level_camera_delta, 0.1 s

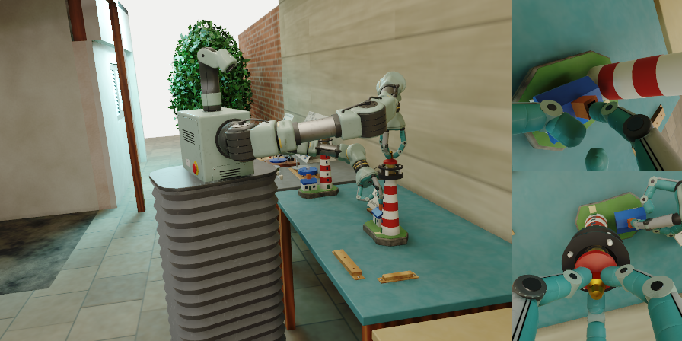R 450 322 1445, 0 100 1, 63 0 77, 12, tips 0 -14 146, 12 6 146, -13 7 146. L 441 523 1540, 25 66 -71, 22 -75 -62, 9, tips 0 0 147, 16 -10 108, -16 -9 109. Base. Camera 643, -2 23 97, 100 7 0

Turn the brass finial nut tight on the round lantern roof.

R501500500500521500488t500507497i489498495m510492494 L499511500502500501506t500491495i500500500m500500500 B500500500
